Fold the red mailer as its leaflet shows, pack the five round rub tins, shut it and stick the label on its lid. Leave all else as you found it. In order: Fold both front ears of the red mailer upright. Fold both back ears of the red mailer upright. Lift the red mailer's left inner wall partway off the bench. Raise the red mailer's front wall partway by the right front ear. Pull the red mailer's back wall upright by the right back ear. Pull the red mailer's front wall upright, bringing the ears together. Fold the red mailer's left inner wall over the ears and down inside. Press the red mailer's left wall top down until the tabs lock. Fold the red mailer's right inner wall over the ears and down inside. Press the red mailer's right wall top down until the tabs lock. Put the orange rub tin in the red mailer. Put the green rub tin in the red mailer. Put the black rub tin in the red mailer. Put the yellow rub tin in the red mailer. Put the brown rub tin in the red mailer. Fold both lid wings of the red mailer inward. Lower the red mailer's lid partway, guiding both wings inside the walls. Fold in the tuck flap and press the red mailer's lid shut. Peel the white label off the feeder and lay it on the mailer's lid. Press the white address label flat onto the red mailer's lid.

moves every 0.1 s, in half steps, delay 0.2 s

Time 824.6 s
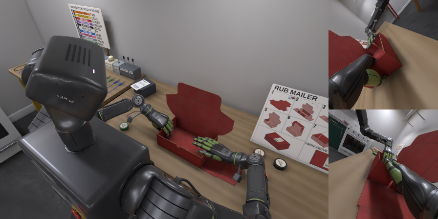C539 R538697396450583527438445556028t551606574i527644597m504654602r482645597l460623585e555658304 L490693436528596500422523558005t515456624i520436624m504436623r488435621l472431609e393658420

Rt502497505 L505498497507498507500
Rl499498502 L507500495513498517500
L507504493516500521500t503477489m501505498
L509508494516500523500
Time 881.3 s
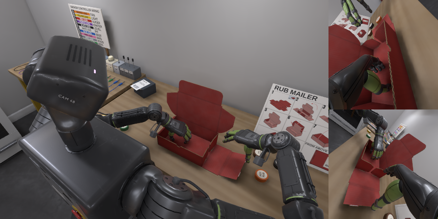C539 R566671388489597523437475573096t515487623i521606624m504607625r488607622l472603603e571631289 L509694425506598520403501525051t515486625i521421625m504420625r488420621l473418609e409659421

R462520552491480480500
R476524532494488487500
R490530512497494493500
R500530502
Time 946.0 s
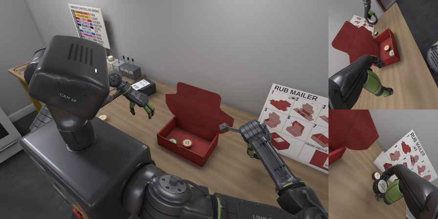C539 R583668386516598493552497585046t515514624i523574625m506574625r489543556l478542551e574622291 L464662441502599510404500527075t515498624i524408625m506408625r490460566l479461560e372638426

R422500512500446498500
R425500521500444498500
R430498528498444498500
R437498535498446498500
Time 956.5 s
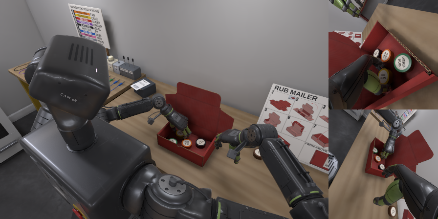C539 R553662377509599506444500583075t515502625i524592625m506592626r490540566l479540559e573615281 L512693436514597520418500557045t514485624i524426625m506424625r490457555l478458551e414654425

hold
R535502519500504502500 Lt502486498i499507499m500507498
R572508538498508502500 L496498499t501495500i500502500m500502500
R589510547498508502500e508508546 Lt500501500i500499500m500499500
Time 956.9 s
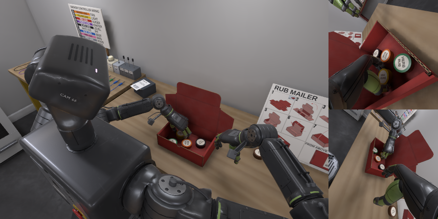C539 R554662377508599506444500583075t515502625i524592625m506592626r490540566l479540559e573615281 L512693435514597520418500557045t514485624i524426625m506424625r490457555l478458551e414654425

R589508547500508502500 L498490502t500503500i500497500m500497500
R588508543500508502500 L498456502t500505500i500495500m500495500
R586512542500508502500 L498418500t501514500i500484500m500485500r500501504l501502504
R584516542500508500500 L494398499t501510500l500501503
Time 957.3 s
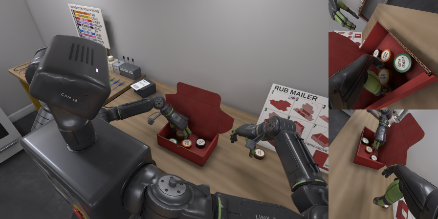C539 R573664387506600504449500586075t515502625i524592625m506592626r490540566l479540559e575617290 L512692435514597520418500557051t514488624i524423625m506422625r490457555l478458551e414654425

R580522541498510500500 L488400500500498502500r500502506l501502505
R574534538498508500500 L465418504498494502500m501498500r500501503l500501503
R561548532500506500500 L438444507495488503500
R543562522 L417464511493484503500r500500502l500500502
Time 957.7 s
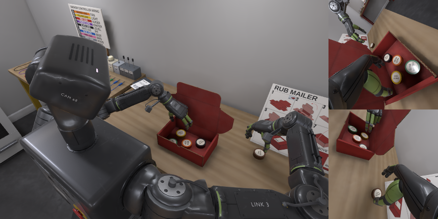C539 R591669397504600503455500589075t515502625i524592625m506592626r490540566l479540559e574620304 L510672436514597520417500556076t514499624i524408625m506408625r490459561l478460555e414647430

R524566513500504498500 L411478510491482502500t500499500
R509544504 L409486509491482504500r500500502l501500502
R502516500 L407488509493482505500r500500502
L409488509493482505500r500500502l501500501
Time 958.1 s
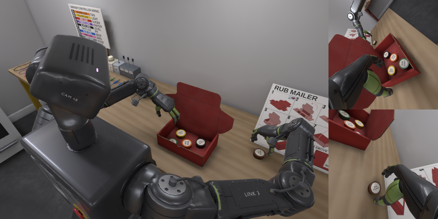C539 R600682401504600502457500590075t515502625i524592625m506592626r490540566l479540559e572625316 L493665438510598517411501545076t515499624i524408625m507408626r490460563l478460558e401644431

L409486509491482504500r500500502l500500501
L411486510491482504500
L415488511493484505500
L446492506495490503500
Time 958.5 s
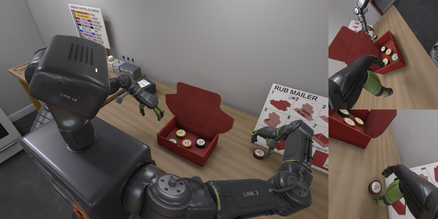C539 R600683401504600503457500590075t515502625i524592625m506592626r490540566l479540559e571627317 L475663439505599513406500534075t515498624i524408625m507408626r490460566l479461559e382640429

hold
hold
hold
hold
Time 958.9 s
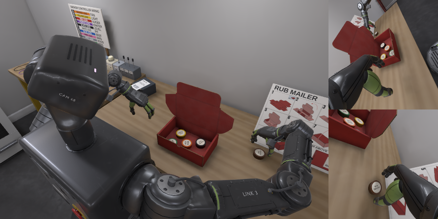C539 R600683401505600503458500591075t515502625i524592625m506592626r490540566l479540559e571627317 L464662441503599510404500527075t515498624i524408625m507408626r490460566l478461559e371636426

hold
R496494497 L496500499
L496500499
R498496500
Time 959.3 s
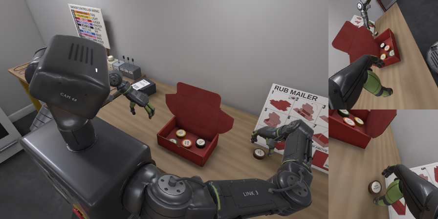C539 R600683401504600503457500591075t515502625i524592625m506592626r490540566l479540559e571626317 L464662441502599510404500527075t515498624i524408625m507408626r490460566l478461559e371636426

hold
hold
R502524500t500504500i500495500m500495500
R504550501e489514524
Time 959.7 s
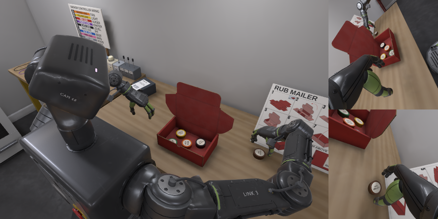C539 R600683401504600503458500591075t515502625i524592625m506592626r490540566l479540559e571626317 L464662441502599510404500527075t515498624i524408625m507408626r490460566l478461559e371636426

R502554498t500504500i500495500m500495500
R502540498t500504500i500495500m500495500
R498524498t500504500i500495500m500495500
R498510500t500504500i500495500m500495500
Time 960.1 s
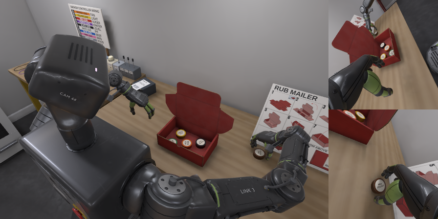C539 R601691402504600502457500591066t515506625i524587625m506587626r490540566l479540559e569629320 L464662441502599510404500527075t515498624i524408625m507408626r490460566l478461559e371635426

Rt500504500i500495500m500495500
Rt500504500i500495500m500495500
R498498498t500504500i500495500m500495500
Rt499504500i500495500m500494500
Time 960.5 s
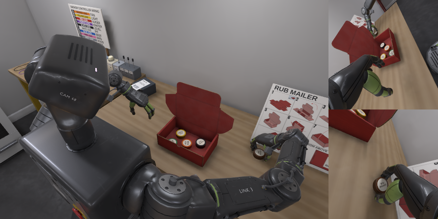C539 R601695402504600503458500591054t515511625i524580625m506579626r490540566l479540559e568630321 L464662441502599510404500527075t515498624i524408625m507408626r490460566l478461559e371635426

R498496498t500504500i500495500m500494500
Ri500499500m500499500 L498498498
R498494498t501511498i500497499m500497498r500501498l500500499
Rt501518497i499494498m500494497r500500497l500500497
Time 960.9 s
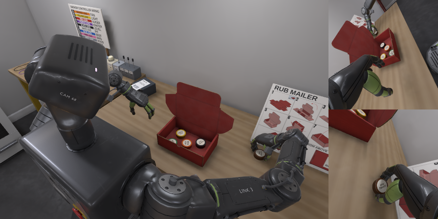C539 R601695402504600503458500591048t515512625i524575626m506575626r490540566l479540559e568630321 L463662441502599510404500527075t515498624i524408625m507408626r490460566l478461559e371635426

Rt501517497i499492498m500492497
R498494498t501517498i499490499m500490498r500500497l501501498
R498488498r500500497l501501498
R498480498l501501498
